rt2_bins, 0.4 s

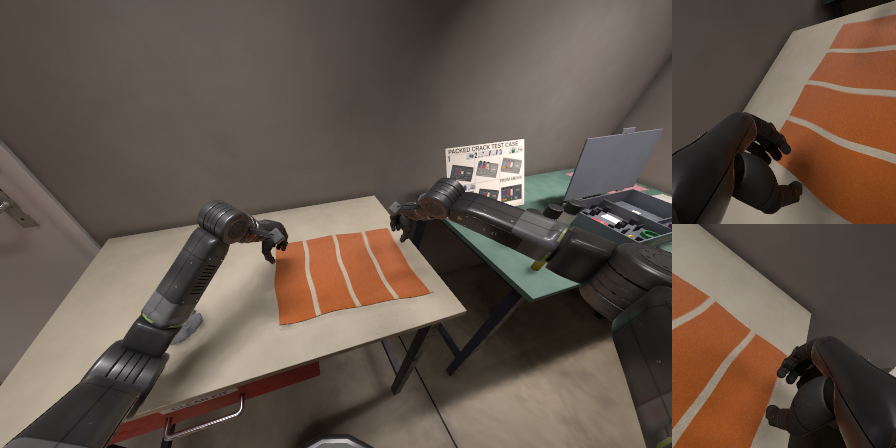R 618 -210 251, 3 1 -100, 98 21 3, 36, tips 15 22 125, 21 72 125, 4 72 125, -13 72 122, -28 74 109. L 540 155 250, 3 -1 -100, -94 34 -3, 35, tips 15 -21 124, 21 -72 125, 4 -72 125, -13 -73 121, -27 -74 109. Base. Camera 95 -6 713, 78 -1 -63, -2 -100 0

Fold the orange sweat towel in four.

0 128 128 128 128 128 128 161 128 128 128 128 128 128 128 128 128 128 128 128 128 128 128 128 128 128 128 128 128 161 128 128 128 128 128 128 128 128 128 128 128 128 128 128 128 128 107 131
